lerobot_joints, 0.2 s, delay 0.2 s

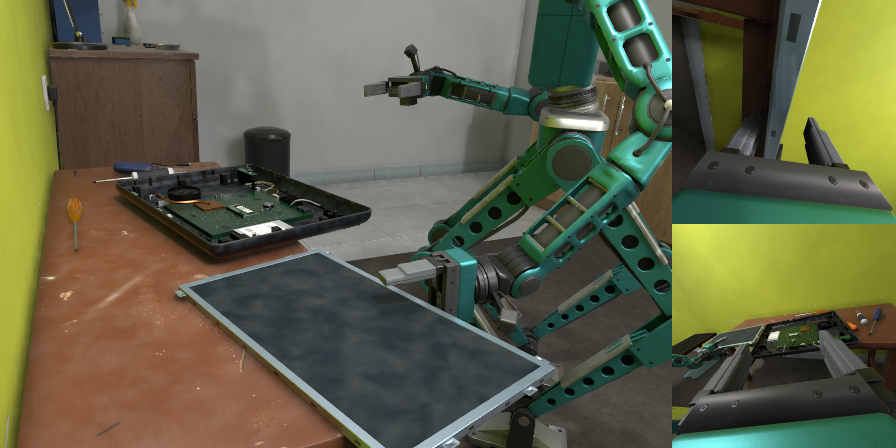R joints -2 20 -6 106 -82 58 -71, 426 -82 232, 38 92 -7, 92 -39 -7, 94. L joints -36 24 9 70 -118 -46 77, 221 571 15, 76 64 -8, 5 8 100, 59. Torso joints 31. Camera 70 1226 354, 32 -89 -33, -94 -35 4
{"right_j1.pos": -2.3, "right_j2.pos": 19.6, "right_j3.pos": -6.5, "right_j4.pos": 106.0, "right_j5.pos": -82.2, "right_j6.pos": 57.8, "right_j7.pos": -70.6, "right_grip.pos": 100, "left_j1.pos": -36.4, "left_j2.pos": 24.1, "left_j3.pos": 8.5, "left_j4.pos": 70.4, "left_j5.pos": -117.8, "left_j6.pos": -46.2, "left_j7.pos": 76.5, "left_grip.pos": 63, "t1.pos": 30.6}

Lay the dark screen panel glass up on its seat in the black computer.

{"right_j1.pos": -2.3, "right_j2.pos": 19.6, "right_j3.pos": -6.5, "right_j4.pos": 106.0, "right_j5.pos": -82.2, "right_j6.pos": 57.8, "right_j7.pos": -70.6, "right_grip.pos": 100, "left_j1.pos": -36.0, "left_j2.pos": 24.2, "left_j3.pos": 8.3, "left_j4.pos": 69.8, "left_j5.pos": -118.1, "left_j6.pos": -46.8, "left_j7.pos": 76.8, "left_grip.pos": 20, "t1.pos": 30.6}
